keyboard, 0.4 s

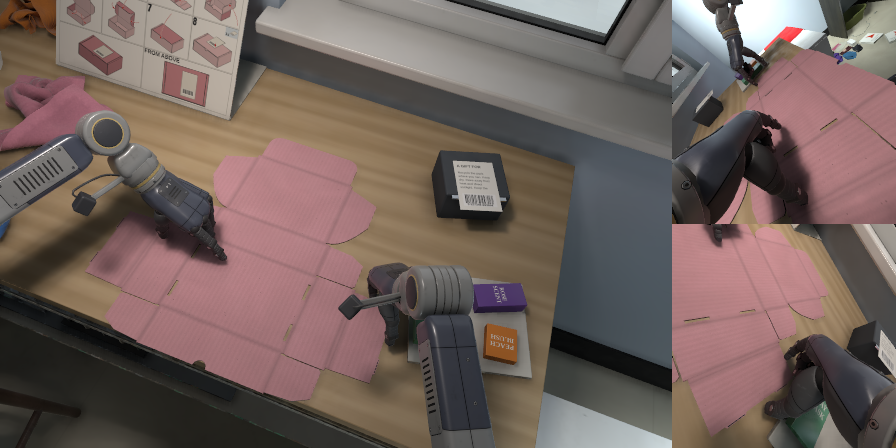R 137 785 366, 4 99 -17, -23 17 96, 50, tips 15 3 125, 15 91 126, 6 44 75, -10 40 66, -21 39 60. L -187 789 491, 7 100 -3, -92 8 39, 73, tips 15 13 122, 16 -106 123, 6 -44 74, -10 -40 66, -21 -39 60. Base. Camera 807, 7 82 57, 100 -8 0

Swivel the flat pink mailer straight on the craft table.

R> a2 s6 x2 L> x5 thumb -1 -2 0
